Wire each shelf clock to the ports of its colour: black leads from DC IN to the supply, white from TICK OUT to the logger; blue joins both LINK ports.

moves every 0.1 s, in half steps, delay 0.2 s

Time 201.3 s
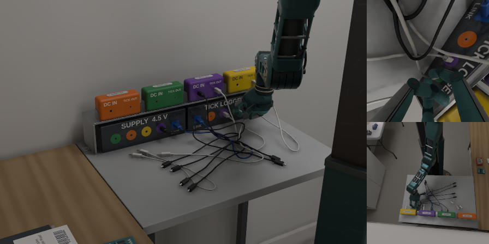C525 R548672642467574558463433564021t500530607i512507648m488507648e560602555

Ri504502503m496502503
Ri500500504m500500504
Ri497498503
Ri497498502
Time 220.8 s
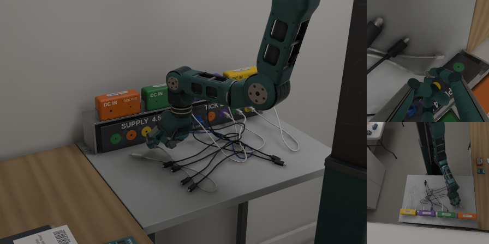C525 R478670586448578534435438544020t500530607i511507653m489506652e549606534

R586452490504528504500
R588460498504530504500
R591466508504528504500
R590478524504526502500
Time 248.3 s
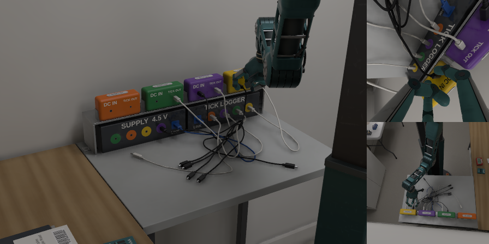C525 R548648641468578554459437566033t500530605i520511652m481511652e560602556

hold
R511492481502502502500
R521484460502504502500
R530480440502508504500
R533480430504516504500
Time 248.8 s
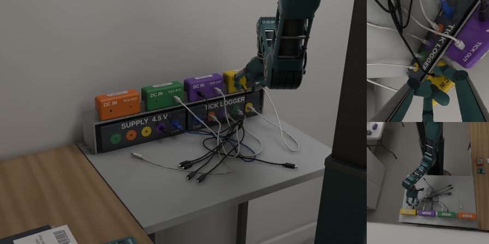C525 R550646637468577555461436566032t500530607i519511653m481511652e560603552

R533492422504532502500
R531506418502546502500
R527514418502552502500
R523516420502556500500
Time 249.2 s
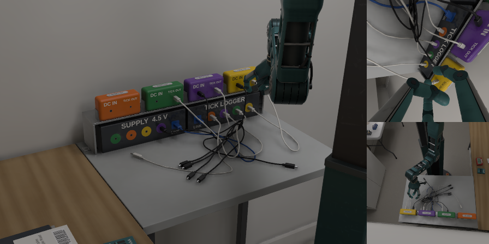C525 R556644624476575561473434570032t500530607i519511653m481511652e561606540

R517516431500556500500
R514514443500556500500
R507512457498556500500
R502512466496556500500
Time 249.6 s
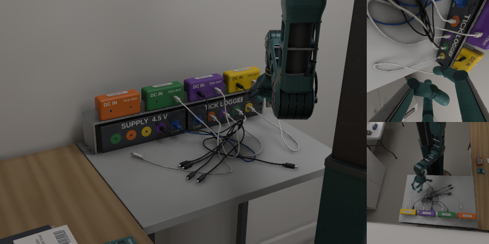C525 R561647609502575566502433575032t500530607i519511653m481511652e560607521

R498512470496556500500
R498512470496556502500
R500512472498556502500
R500512472498556502500
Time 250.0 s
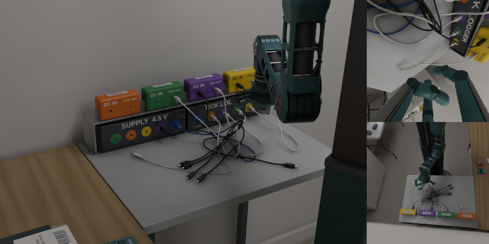C525 R562649601528576559531435569032t500530607i519511653m481511652e561607515

R500512472498556502500
R500512472496556504500
R500512472496556504500
R500512474498556502500
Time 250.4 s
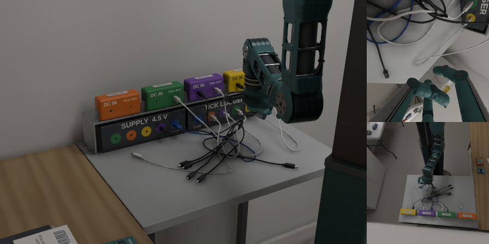C525 R563652594549578540560437549032t500530607i519511653m481511652e562607517

R500516474498556504500
R502518474498556504500
R502524472498556506500
R502528474500554506500
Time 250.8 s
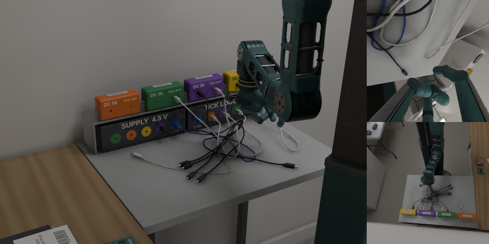C525 R563656588559579517576439522032t500530607i519511653m481511652e562607519

R502530476500554506500
R502528476500554506500
R502528476500554506500
R504528476500550506500
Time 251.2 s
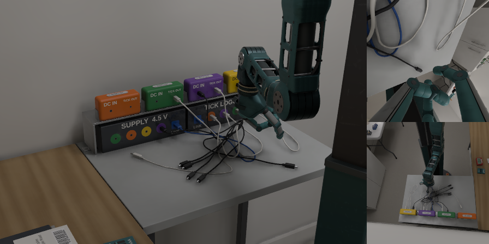C525 R563662582557582494581442491032t500530607i519511653m481511652e561607520

R503522480500540506500
R501516486502528504500
R502508494502516502500
hold
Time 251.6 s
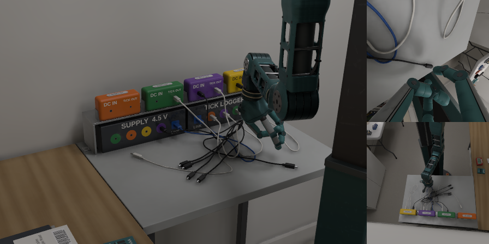C525 R564666577550584478577445468032t500530607i519511653m481511652e561607520

R500500500500500500500
hold
hold
R510510493500496496500
R517522489497492492500
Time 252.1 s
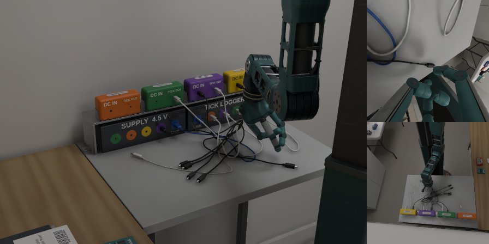C525 R564667577549584477576446465032t500530607i519511653m481511652e561607519

R523532484495490490500
R523534484495490490500
R521534485497492492500
R515532489500494496500
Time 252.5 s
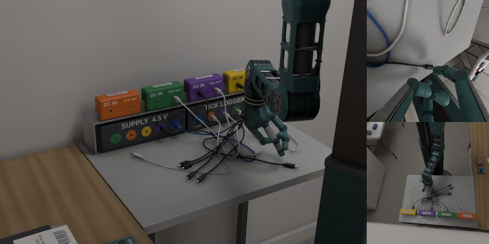C525 R567671575554581478575442469032t500530607i519511653m481511652e561607518

R510530493
R506526496
R502516498500500500500
hold
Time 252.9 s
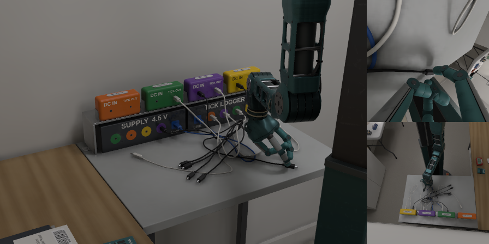C525 R570677573558579479574439473032t500530607i519511653m481511652e562607516

hold
hold
Ri484491495m515491496
hold
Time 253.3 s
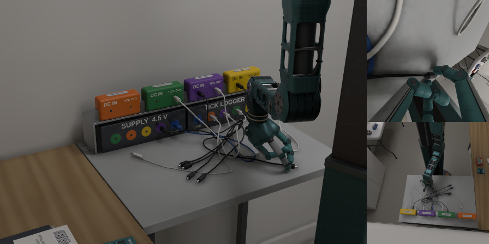C525 R571679572558579479574438473032t500530607i519511653m481511652e561607517

Ri484491494m515491495
Ri483490492m517490492
Ri482490490m517490491
hold
hold
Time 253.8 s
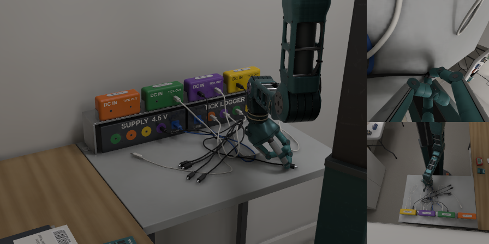C525 R571679572558579479574438473021t500530607i511506652m488507652e561607517

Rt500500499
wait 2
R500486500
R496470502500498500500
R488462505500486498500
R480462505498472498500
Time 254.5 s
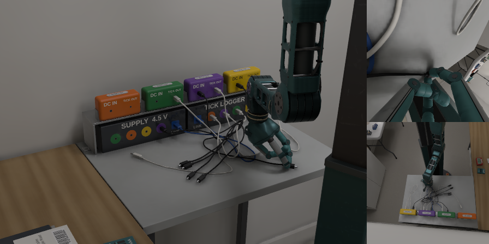C525 R571677572558579479574439473020t500530606i511506652m489507652e562607516

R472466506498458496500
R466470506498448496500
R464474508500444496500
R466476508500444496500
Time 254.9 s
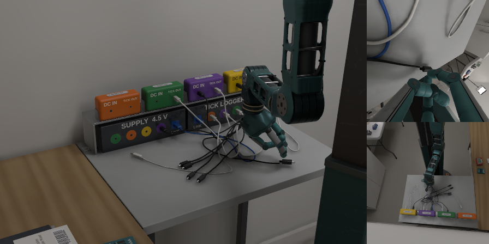C525 R567670574562578489577437487012t500530606i505503649m494504650e563607515

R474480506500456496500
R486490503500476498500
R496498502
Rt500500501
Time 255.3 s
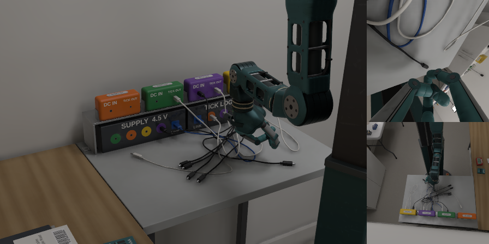C525 R560665576563576515574435518012t500530606i505503649m494504650e567606512

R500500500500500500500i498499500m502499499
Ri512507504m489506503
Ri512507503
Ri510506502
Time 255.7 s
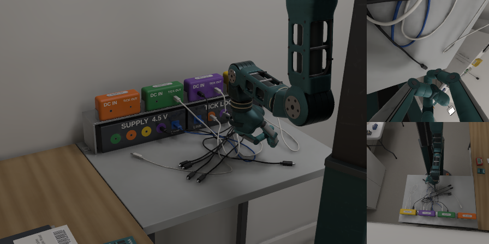C525 R560665576563576516573435519013t500530607i506503650m493504650e567606512

Rt500500499
hold
hold
hold
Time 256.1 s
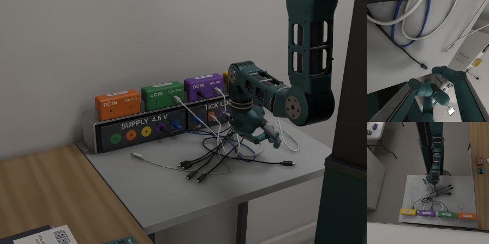C525 R560665576563576516573435519029t500530606i517510653m483510653e567606512

hold
Rt500500501
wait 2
R512512499500512502500
R524522498500524504500
R534530498500532504500
R536534498498534504500
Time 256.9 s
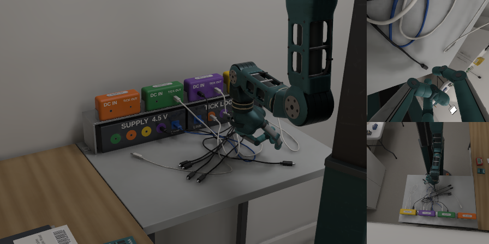C525 R562667576563577511575436513029t500530607i517510653m483510653e566606512

R532530500500532506500
R524524500500526504500
R514514499500514502500
hold
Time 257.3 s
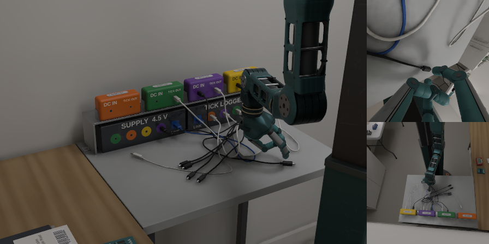C525 R569673575562579496579438496029t500530607i517510653m483510653e563607513

hold
hold
hold
R500510498500502500500
R502522496500504500500
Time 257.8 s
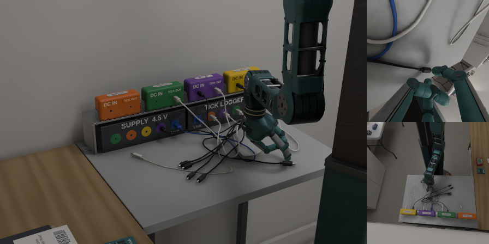C525 R569674575561579495579438494029t500530607i517510653m483510653e563607513

R502528498500506500500
R500524498502506500500
R500514500
R500506498
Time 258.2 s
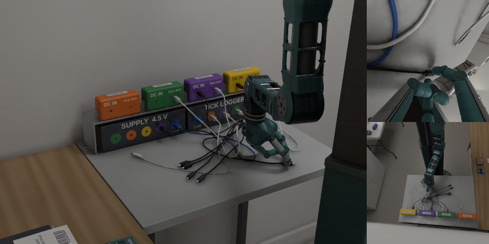C525 R570678574561579493578438492029t500530607i517510653m483510653e563607514

hold
Rm500500499
Ri491495500
Ri483490493m509495500
Ri482490492m516491494
Ri483490490m517490493
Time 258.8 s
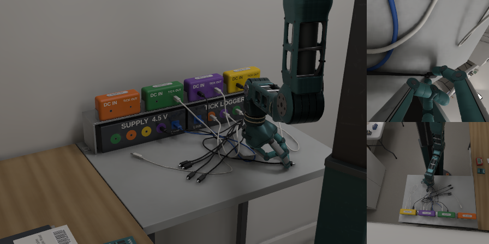C525 R570680574561579493578438491029t500530607i517510653m483510652e563607514

Rm520488488
hold
hold
hold
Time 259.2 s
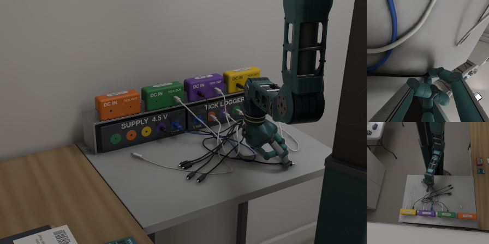C525 R570679574562579494578438490021t500530607i510506651m487508653e563607514

Rt500500499
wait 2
R498486502500498502500
R494470504500492500500
R484458507500480498500
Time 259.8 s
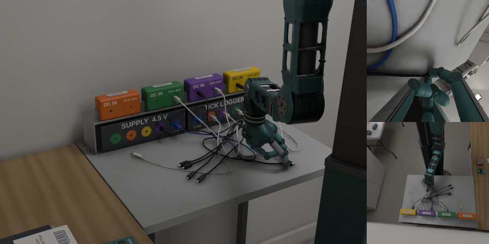C525 R569678574561579494578438491020t500530606i510506652m488507653e563607514

R474456506500466496500
R466460506500452496500
R462466507500444494500
R460468507500442494500
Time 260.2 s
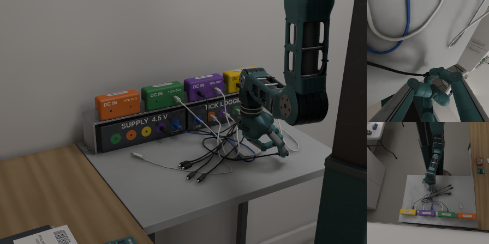C525 R565670576563578508577437509020t500530606i511506652m488507652e565606512

R458470507502442494500
R455472509502442494500
R451476511502440496500
R447478512502440496500
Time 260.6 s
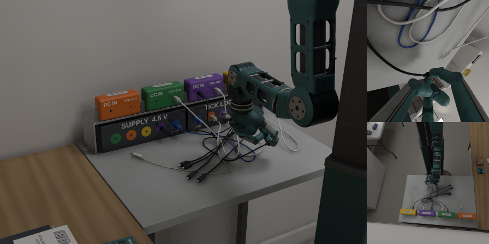C525 R556663578557574534564433539020t500530606i511506652m488507652e570606510

R445480514504440496500
R443482514504442496500
R443484514504442498500
R443484514504442500500
